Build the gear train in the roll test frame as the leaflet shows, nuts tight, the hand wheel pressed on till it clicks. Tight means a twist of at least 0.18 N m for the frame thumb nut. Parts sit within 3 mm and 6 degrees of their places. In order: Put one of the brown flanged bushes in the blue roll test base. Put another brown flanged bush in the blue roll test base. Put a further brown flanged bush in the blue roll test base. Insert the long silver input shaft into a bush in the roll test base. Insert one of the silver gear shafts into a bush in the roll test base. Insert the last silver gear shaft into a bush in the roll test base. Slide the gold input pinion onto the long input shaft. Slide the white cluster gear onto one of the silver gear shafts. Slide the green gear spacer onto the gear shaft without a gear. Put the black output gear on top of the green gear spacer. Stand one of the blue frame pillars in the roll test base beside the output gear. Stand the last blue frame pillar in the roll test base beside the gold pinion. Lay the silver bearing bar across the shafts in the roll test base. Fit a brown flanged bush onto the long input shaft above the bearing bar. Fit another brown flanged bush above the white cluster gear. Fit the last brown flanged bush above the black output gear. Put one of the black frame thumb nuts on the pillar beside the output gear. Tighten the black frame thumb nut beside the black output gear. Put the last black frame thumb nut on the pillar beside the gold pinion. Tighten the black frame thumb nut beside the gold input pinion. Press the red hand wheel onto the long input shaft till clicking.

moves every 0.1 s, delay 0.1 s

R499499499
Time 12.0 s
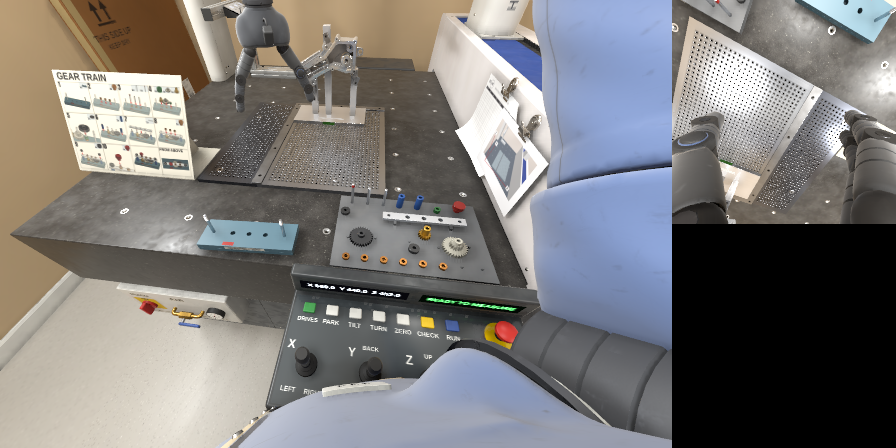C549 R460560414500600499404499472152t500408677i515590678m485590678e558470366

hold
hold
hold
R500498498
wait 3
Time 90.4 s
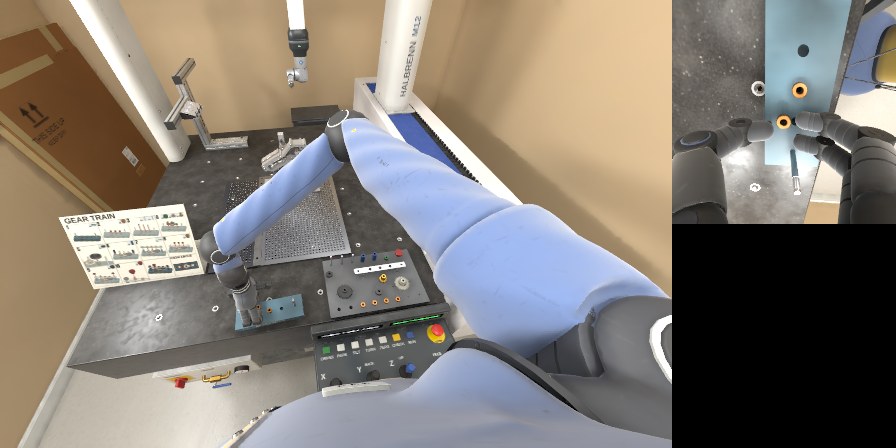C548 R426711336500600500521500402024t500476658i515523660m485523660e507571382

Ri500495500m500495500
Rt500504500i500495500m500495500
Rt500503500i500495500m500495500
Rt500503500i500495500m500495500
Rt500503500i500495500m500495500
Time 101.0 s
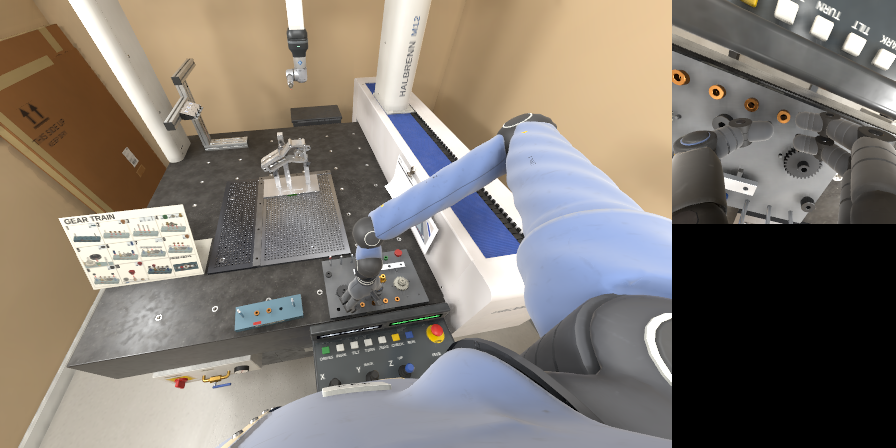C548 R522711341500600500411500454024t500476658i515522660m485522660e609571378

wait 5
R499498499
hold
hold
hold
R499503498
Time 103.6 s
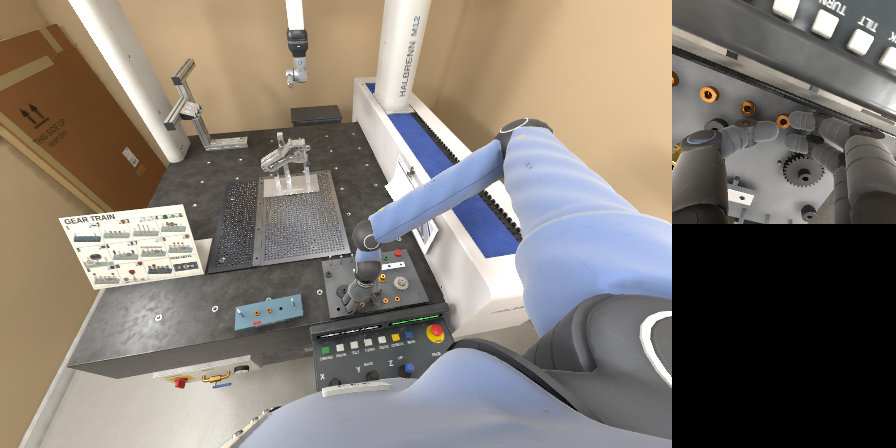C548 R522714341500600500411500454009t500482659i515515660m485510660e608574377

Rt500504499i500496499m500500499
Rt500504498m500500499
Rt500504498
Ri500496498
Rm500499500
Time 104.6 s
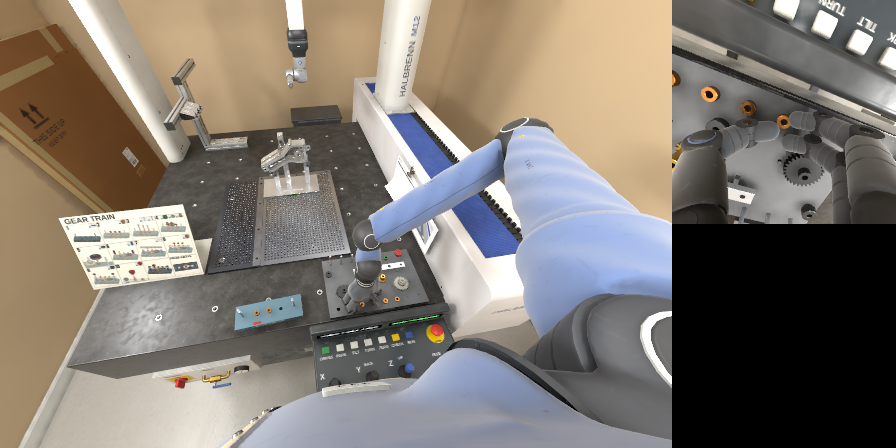C548 R522713341500600500411500454006t500483659i515515660m485508659e608573377

R496474498
R489472497500496499500
R480476496500491499500
R472483497500486499500
R466489497500483500500e463493513
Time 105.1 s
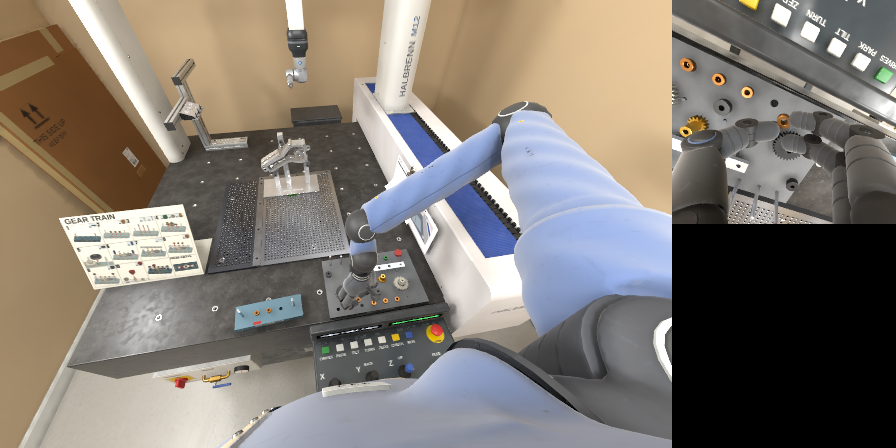C548 R516701341500600500416500446006t500483659i515515660m485508659e603566381

R463492496500481500500
R461492496500481500500
R461492495500481500500
R461492495500481500500e457494509
R461492495500481500500
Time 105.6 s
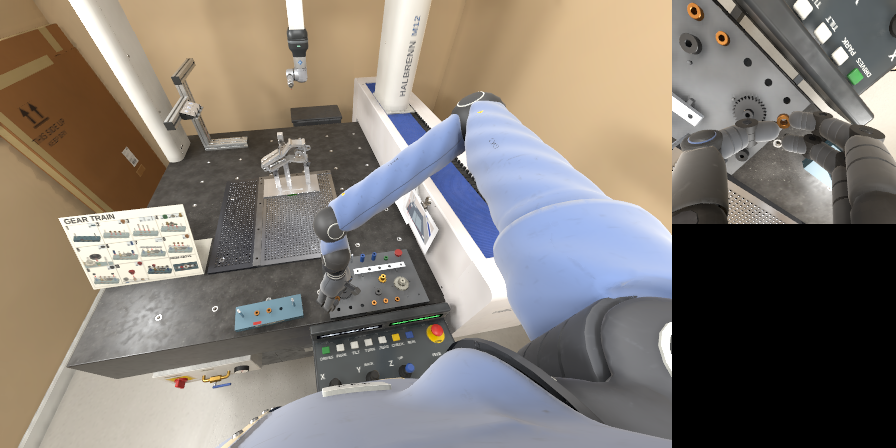C549 R496697339500600500439500420006t500483659i515515660m485508659e581563388

R461492496500481500500
R461492496500481500500
R461492496501481500500
R460492495501481500500e459493502
R460492496500481500500e461493500
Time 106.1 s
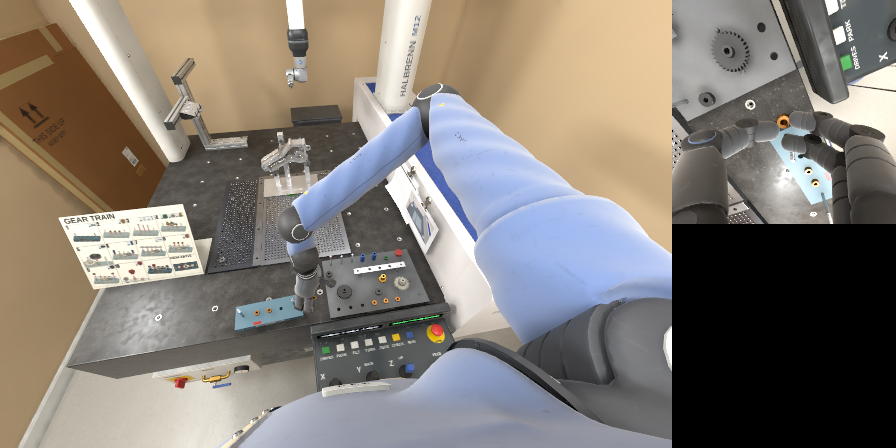C549 R476694338500600500471500404006t500483659i515515660m485508659e557560391

R461492496500481500500e464493499
R463493496500481501500e467494497
R468495496500481501500
R474498497501482500500
R479501497501485500500
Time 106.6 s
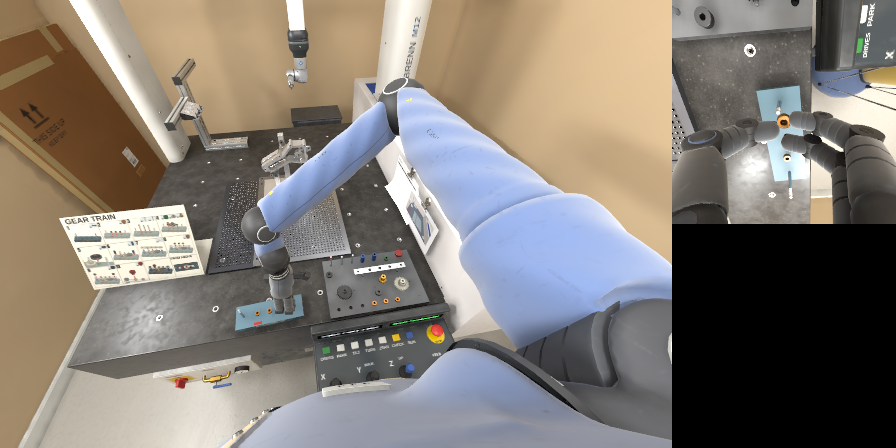C548 R457692337500600500506500400006t500483659i515515661m485508659e537557390

R481504497500488501500
R481513497500493501500
R481522498
R487529498e487521496
R493531498e492523496
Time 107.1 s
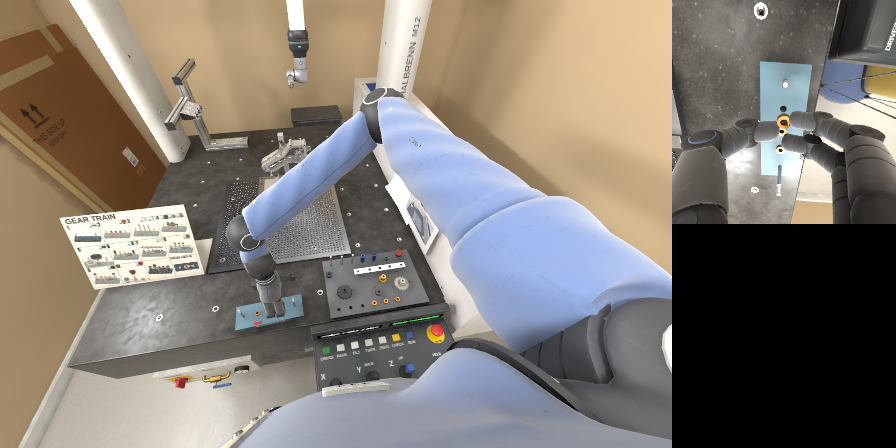C548 R447699336500600500521500402006t500483659i515515661m485508659e526561389

R498527498
R500519499
R500509499
R500502498
hold
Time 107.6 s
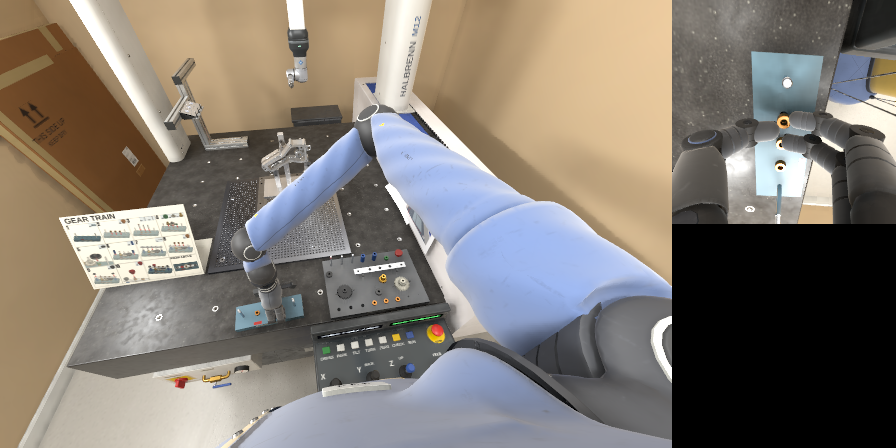C549 R447709336500600500521500402006t500483659i515515661m485508659e524570387

hold
hold
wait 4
R499500499
R499502499
R500502499
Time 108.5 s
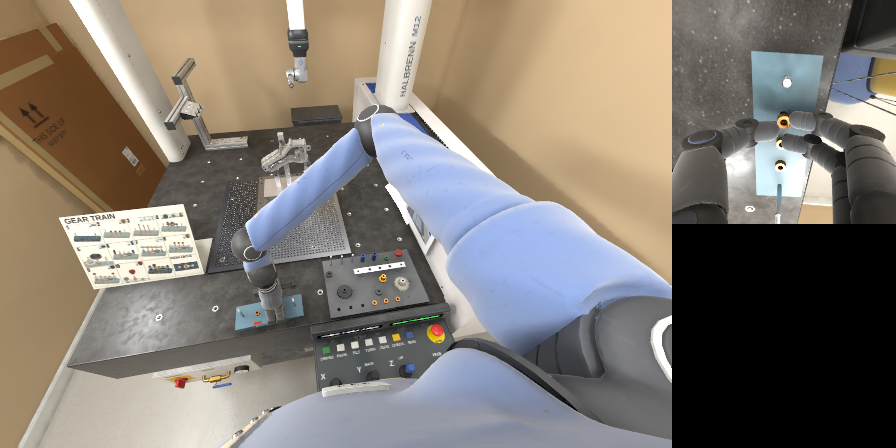C548 R447710336499600500521500402006t500483659i515515661m485508659e524570387

R500501499
R499500499
R499501499
hold
R499500499
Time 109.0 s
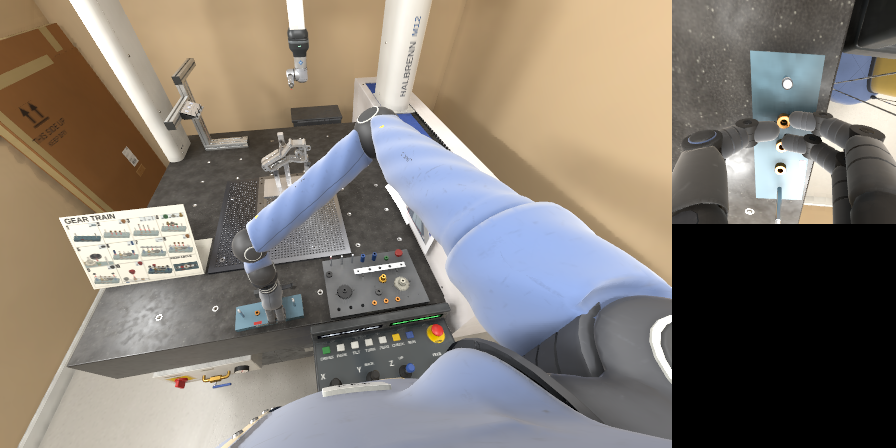C548 R447711336500600500521500402006t500483659i515515661m485508659e524571387

R499500499
hold
hold
hold
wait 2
R500501499
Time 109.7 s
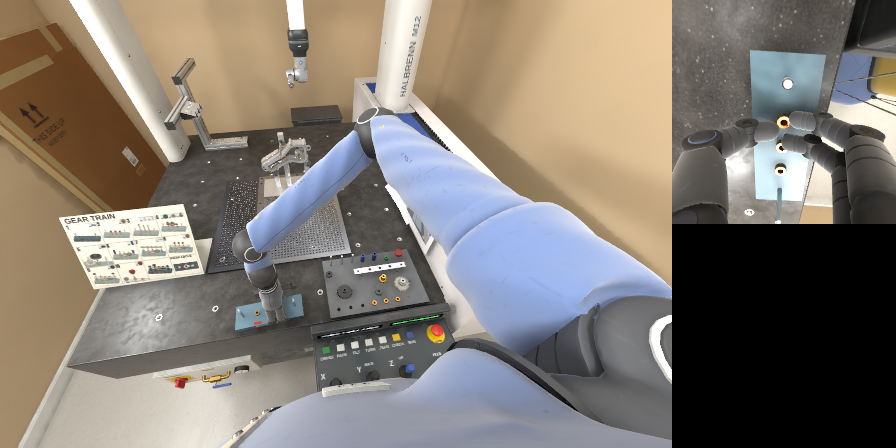C548 R447711336499600500521500402006t500483659i515515661m485508659e524571387

R500503499t500502499
Rt500501500i500499500
Rt500499500i500501500m500501500
Rt500498500i500503500m500503500
Rt500496500i500504500m500504500
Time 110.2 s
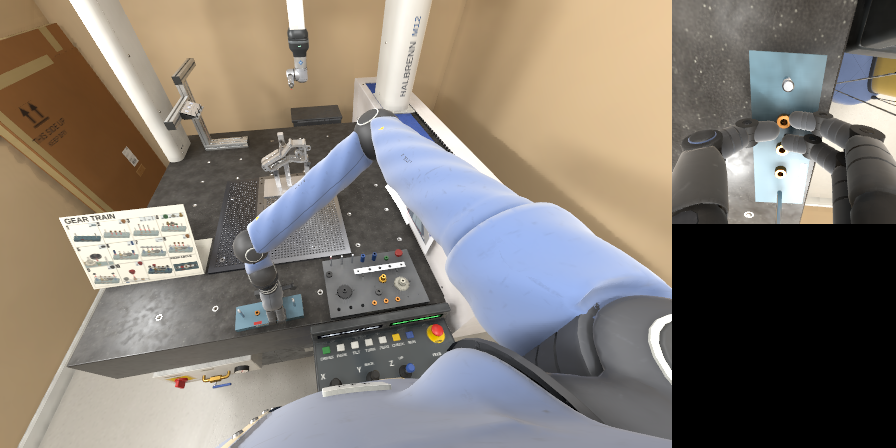C548 R447712336499600500521500402007t500483659i515515661m485508659e524572387

Rt500492500i500508500m500513501
Rt500495500i500506500
hold
Rm500504500
R499499499500500499500
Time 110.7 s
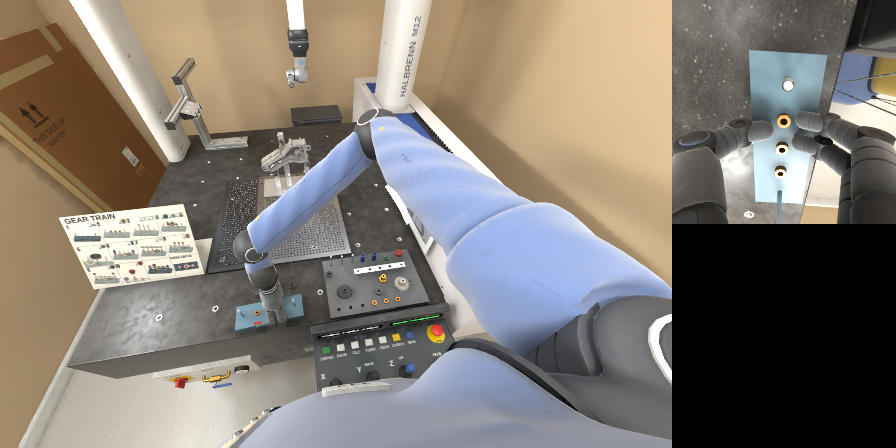C548 R447712336499600500521500402024t500476659i515523661m485521660e524572387

Rm500501500
Ri500499499
hold
hold
R500486499
R502472501
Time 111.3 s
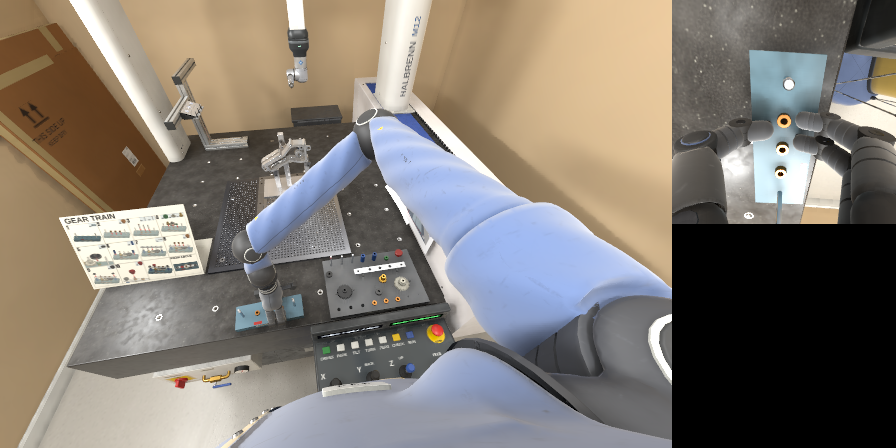C548 R447712336500600500521500402024t500476659i515522660m485522660e524572387

R508462507e515469507
R515459514t500504499i500496500m500496500e525466508
R523465524t500505499i500495500m500495500e537470508
R531476532500499500500t500505500e547475507
R536486536t500499500i500500501m500499500e552481506
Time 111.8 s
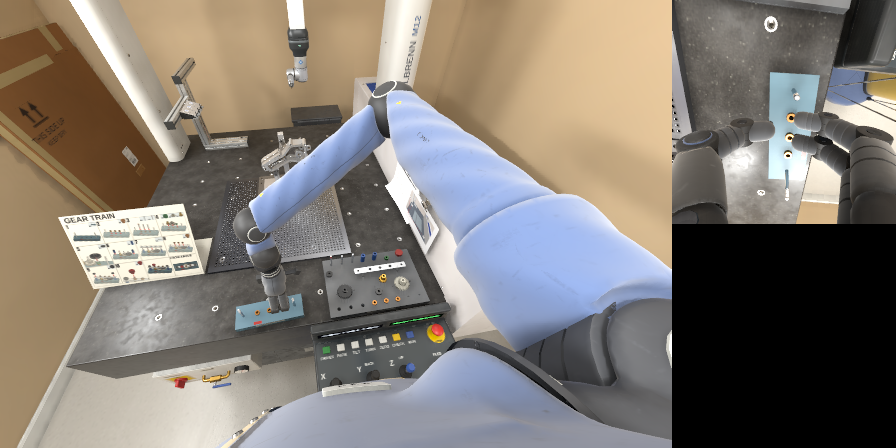C548 R453694342500600501521501402018t500479658i515520660m485520660e534557390

R536491537t500501499i500499499m500499499
R536493536499499499500t500499500i500499500m500499500
R535492537t500501499i500498499
R536494536t500503499i500497499m500497499e545489497
R535493536t500501500i500500501m500500501e543487496
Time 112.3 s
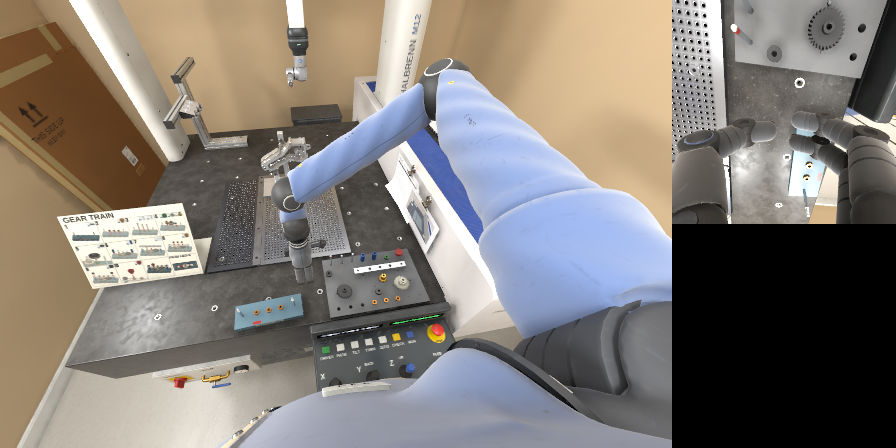C549 R472688362500600499523500403015t500480658i515517660m485517660e560548391

R534494535t500502500i500499500m500499500e541489494
R531497531501499500500t500499501i500500501
R525506524t500500501m500500501
R517511518m500501500
R508518508
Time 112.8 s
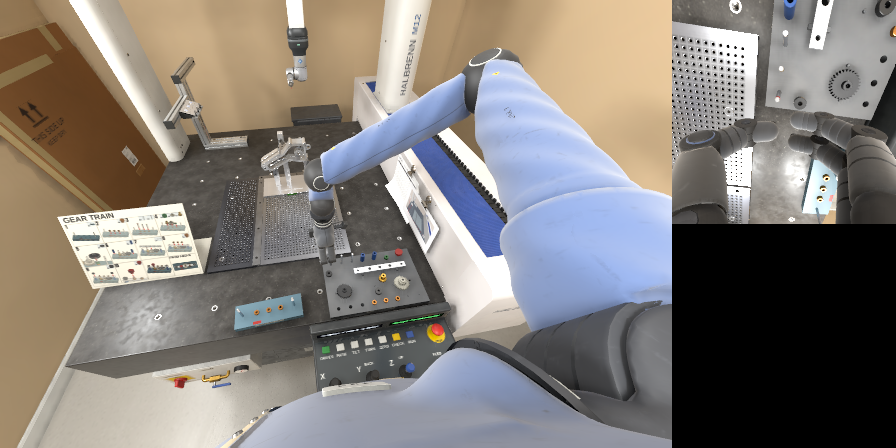C549 R489687380499600500524500403012t500482658i515516660m485516660e580544388

R502515502
R499508500
hold
hold
hold
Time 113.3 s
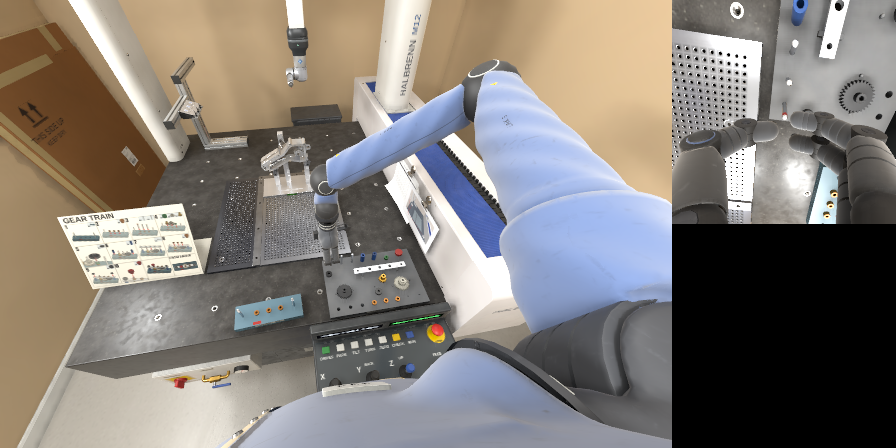C549 R492694382500600500524500403013t500482658i515516660m485517660e581548388

hold
hold
hold
R499504498
R499509498
R499512498
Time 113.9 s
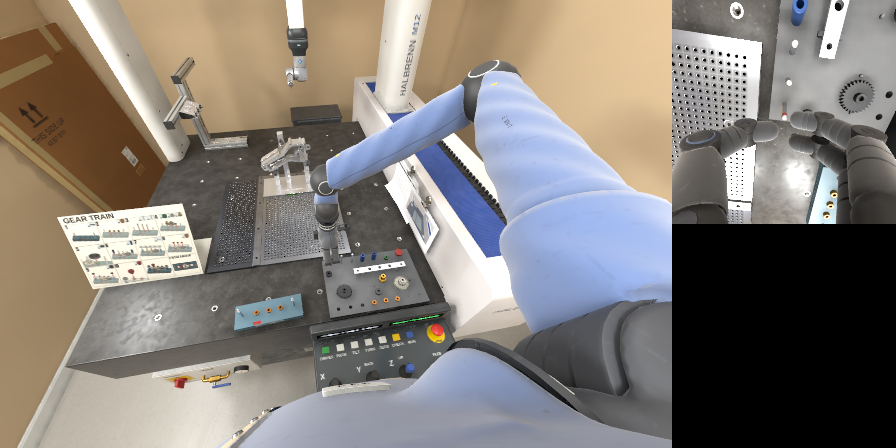C549 R492695382500600500524500403013t500482658i515516660m485517660e581549388

R499511499e497507502
R500510499
R499508499
R499505498
hold
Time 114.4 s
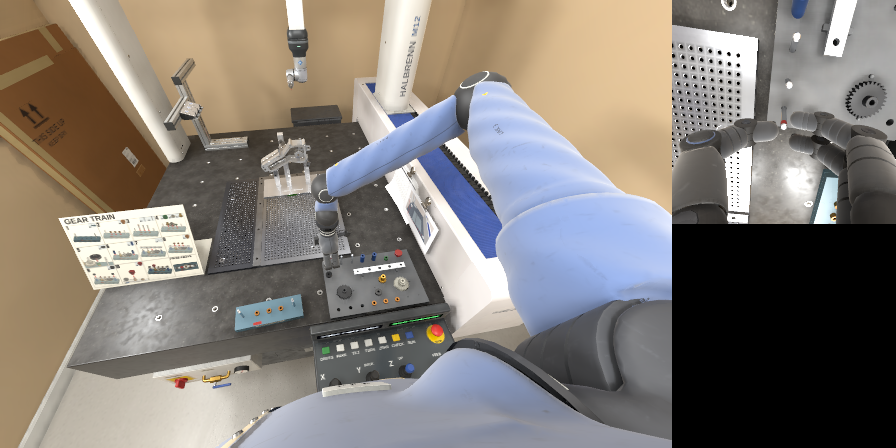C549 R492703382500600500524500403013t500482658i515516660m485517660e579554388

Rt500504500i500496500m500496500
Rt500505500i500495500m500495500
Rt500505500i500495500
Rt500504500i500495500m500495500
Rt500503500i500495500m500495500
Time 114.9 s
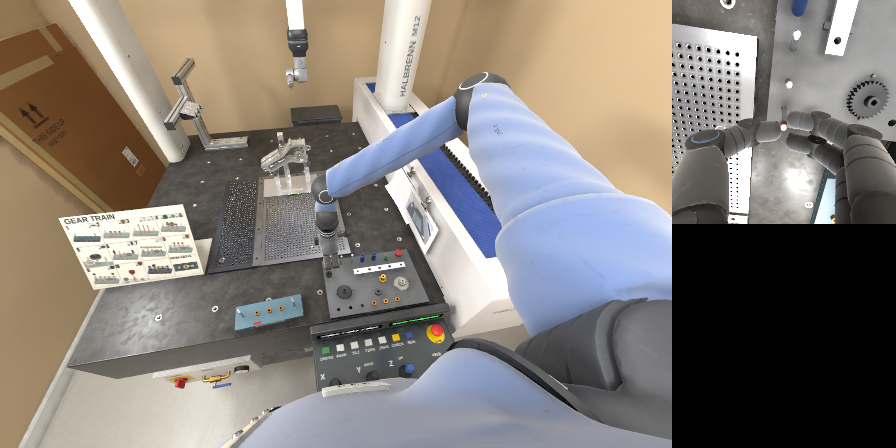C549 R492703382500600500524500403004t500486658i515512660m485513660e579554388

Rt500498500i500500499m500495500
Rt500500499i500499499m500500499
Rt500502498i500497498m500500499
Rt500504498m500500499
hold
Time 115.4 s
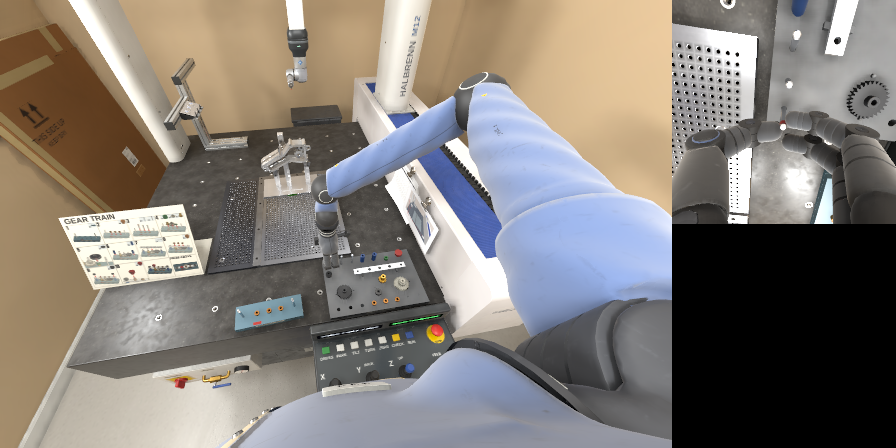C549 R492703382500600500524500403000t500487658i515510660m485509659e579554388

hold
R499485498t500502499i500498499m500501500
R497472496
R486467488
R473472478
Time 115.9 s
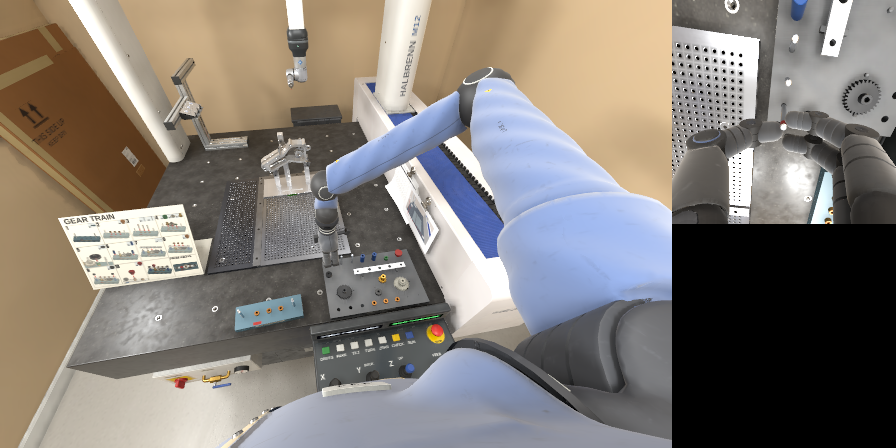C549 R491697381500600500523500403000t500487658i515510660m485509659e580551388

R461481471500501499500i500497499m500499500e462493506
R457491466e453500506
R455496464t500503499e453504505
R456497465e453507503
R457496466
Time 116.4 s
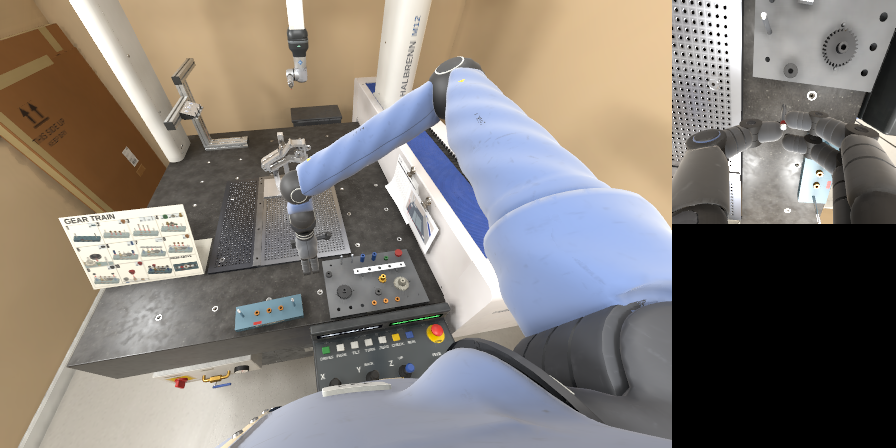C549 R472690367500600500523500403000t500487658i515510660m485509659e561549391

R457497465t500503498i500496498
R455494465500501501500t500502499i500497498e452505498
R456496465t500501499m500501500e451504496
R456496465e451505493
R456495465
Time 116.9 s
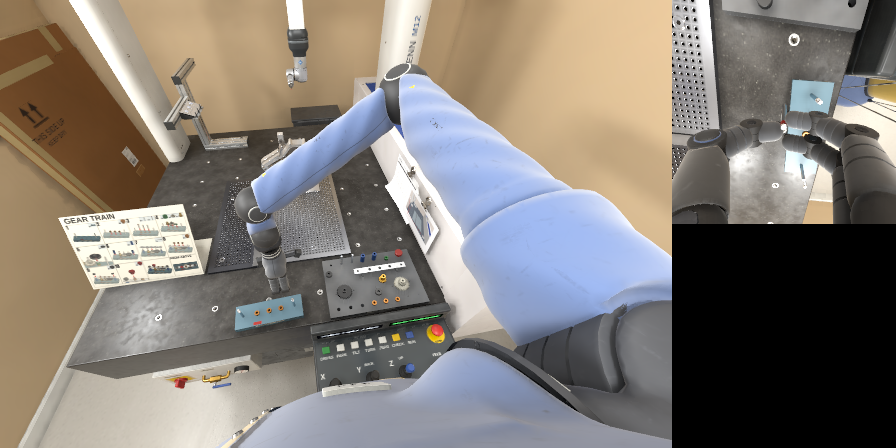C549 R449687349500600500522500402000t500488659i515510661m485509659e533550390

R459497466i500498499
R463499470500501500500
R470507476
R478515482e474516491
R488518491e487515495
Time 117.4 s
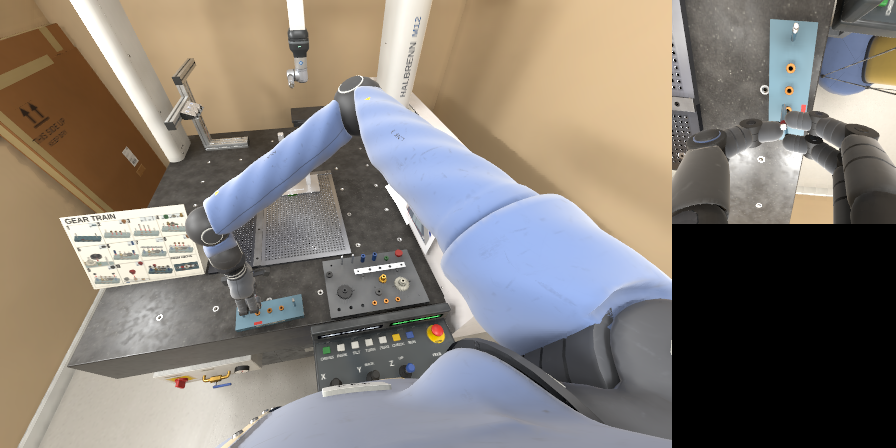C548 R429688334500600500521500402000t500487659i515510660m485509659e510556385

R495516496e496513498
R499509498e501508500
Re501504500
Rt500502499i500497499
R500499499
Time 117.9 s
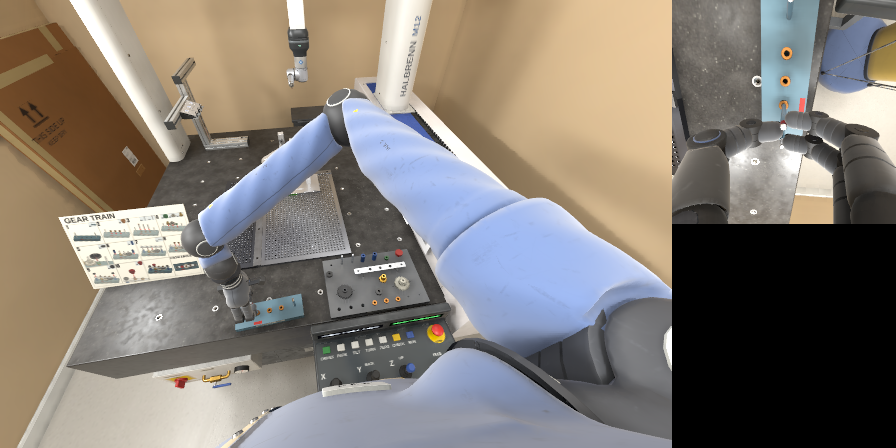C549 R426694331500600500521500402000t500487659i515510660m485509659e506560383

hold
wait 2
R499499499
R498500499
R498501499
hold
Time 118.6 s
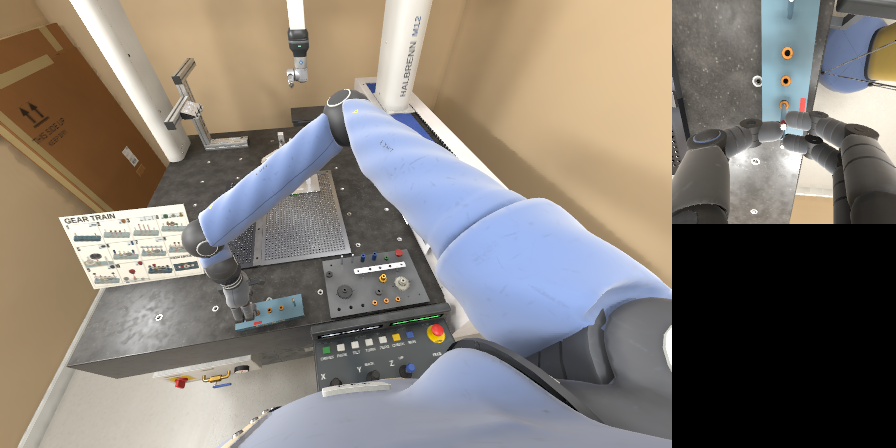C548 R426695332500600500521500402000t500487659i515510661m485509659e506560383

R499500498
R499501498
R499501499
hold
R499500499
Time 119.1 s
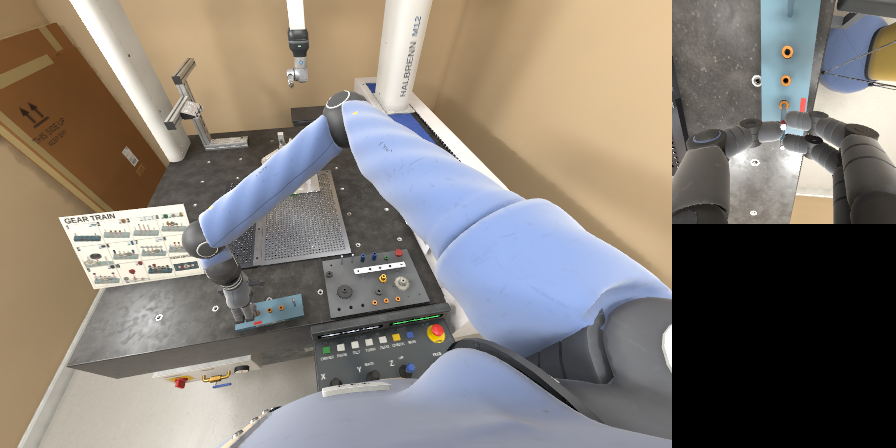C548 R426696332500600500521500402000t500487659i515510661m485509659e506561383

hold
R500501499
R500503499
R500504498i500498499
R500504498
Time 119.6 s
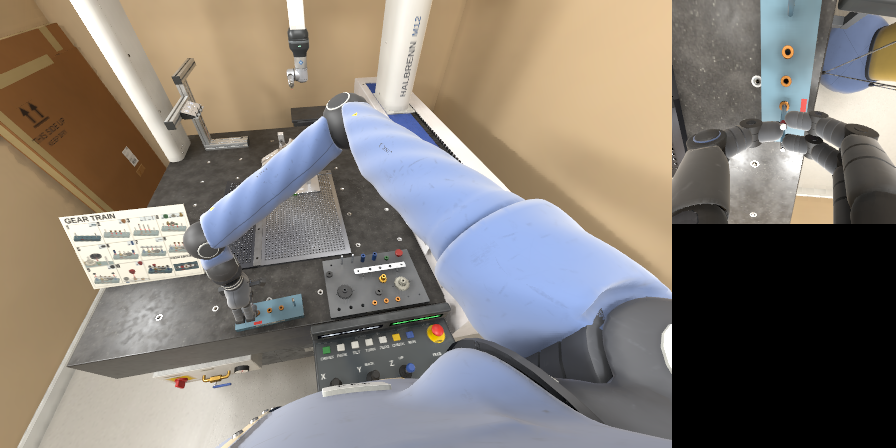C548 R426697332500600500521500402000t500487659i515510661m485509659e506562383

R500503499
R500503499
R499504498
R499504498
R499503499
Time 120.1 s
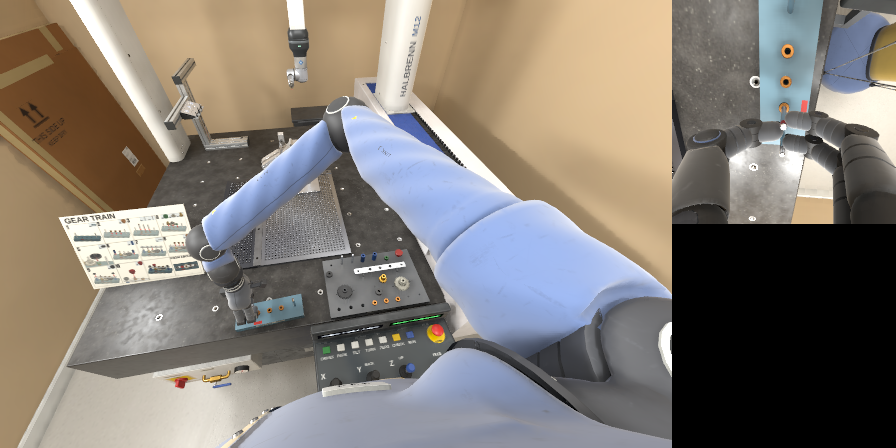C548 R426699332500600500521500402000t500487659i515510661m485509659e506564383

hold
hold
hold
R500499498t500501499i500499499
Rt500500501i500499500
Rt500498500i500502500m500502500
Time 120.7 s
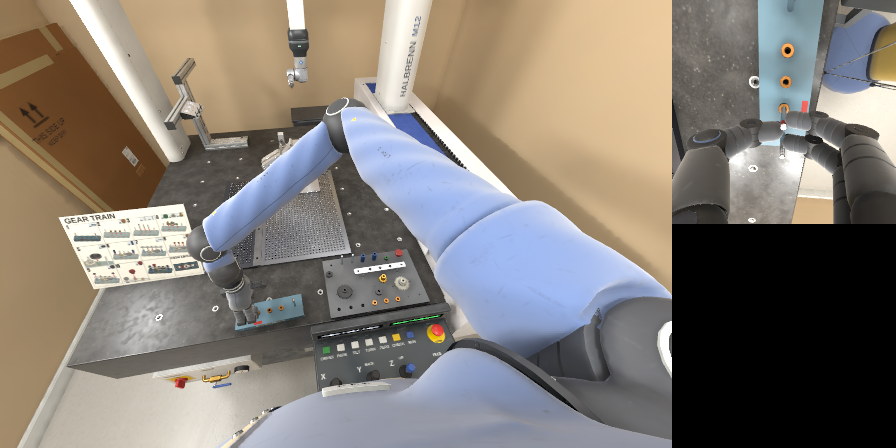C548 R426700332500600500521500402000t500487659i515510661m485509659e506564382

Rt500497500i500503500m500503500
Rt500496500i500504500m500505500
Rt500496500i500505500m500505500
Rm500504501
hold
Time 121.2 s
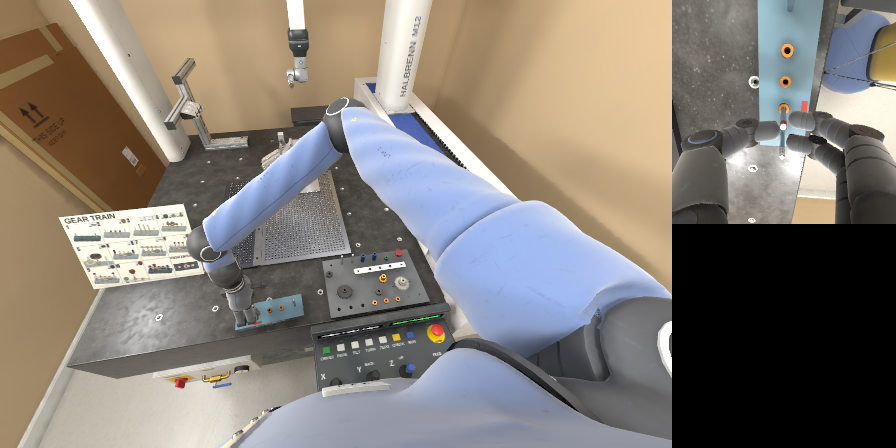C548 R426700332500600500521500402010t500483659i515515661m485515659e506564382

hold
hold
Ri500500499
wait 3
R501486500
R504473502e507480504
R516469510e521473509
R529474519
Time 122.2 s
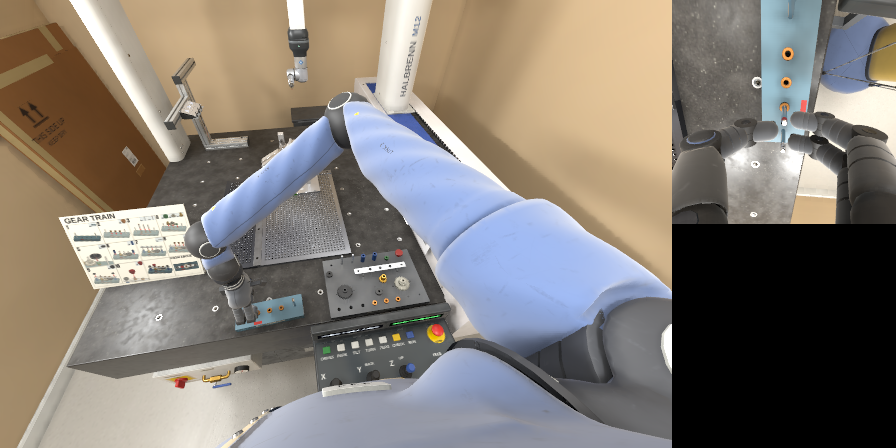C549 R427695332500600500521500402012t500482659i515517660m485516660e507560383

R539484526
R543494529
R545500530
R544500530500499499500e552493509
R543499529e550492506
